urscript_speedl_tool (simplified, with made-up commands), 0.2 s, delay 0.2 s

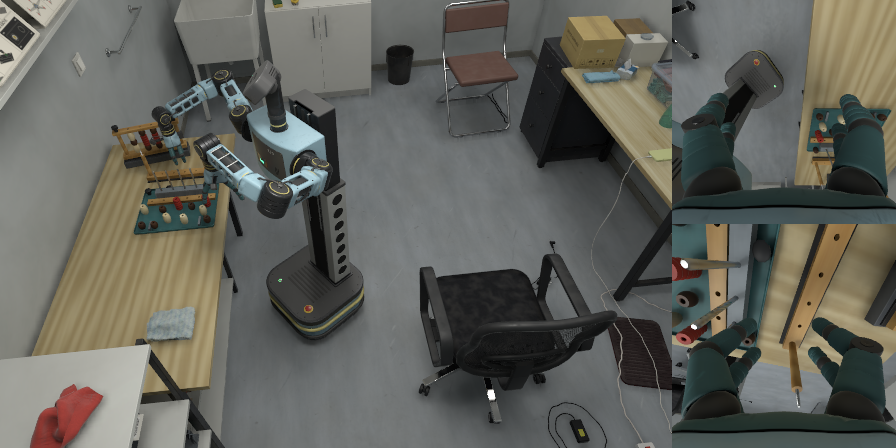R -792 1326 1673, 2 100 1, -37 0 93, 56, tips 19 -36 131, 19 37 131, -19 37 131, -19 -35 131. L -464 1135 1203, 0 100 0, -100 0 -8, 112, tips 19 66 131, 19 -66 131, -19 -66 131, -19 66 131. Base. Camera 2262, -4 74 68, 100 5 0

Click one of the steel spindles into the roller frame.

right: speedl(in_tool([-0.057, -0.181, -0.015, -0.03, -0.05, -0.54]), a=5)
right: rq_move(127)
right: set_thumb([0.000, 0.000, 0.000])
right: set_index([0.000, 0.000, 0.000])
right: set_middle([0.000, 0.000, 0.000])
right: set_ring([0.000, 0.000, 0.000])
left: speedl(in_tool([0.000, 0.000, 0.000, 0.00, 0.00, 0.00]), a=5)
left: rq_move(0)
left: set_thumb([0.000, 0.000, 0.000])
left: set_index([0.000, 0.000, 0.000])
left: set_middle([0.000, 0.000, 0.000])
left: set_ring([0.000, 0.000, 0.000])
set_base([0.000, 0.000, 0.00])
